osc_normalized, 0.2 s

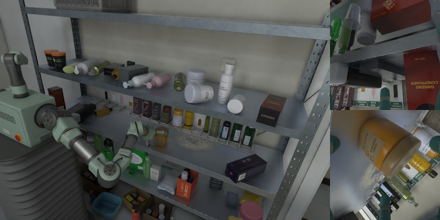R 455 -528 1065, 79 -7 -61, 61 -7 79, 129, tips 0 -73 147, 63 36 147, -63 36 147. L 326 394 1027, 46 -24 -85, 2 96 -27, 142, tips 0 82 147, 71 -41 147, -71 -41 147. Base. Camera -483 -1029 1766, 81 39 -44, 45 -89 5

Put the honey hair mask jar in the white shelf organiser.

[0.000, -0.001, 0.002, 0.000, 0.000, 0.000, -0.82, 0.000, 0.000, 0.000, 0.000, 0.000, 0.000, 0.000, 0.000, 0.000, -0.003, 0.000, 0.001, 0.000, 0.000, 0.000, -1.00, 0.000, 0.000, 0.000, 0.000, 0.000, 0.000, 0.000, 0.000, 0.000, 0.000, 0.000, 0.000]
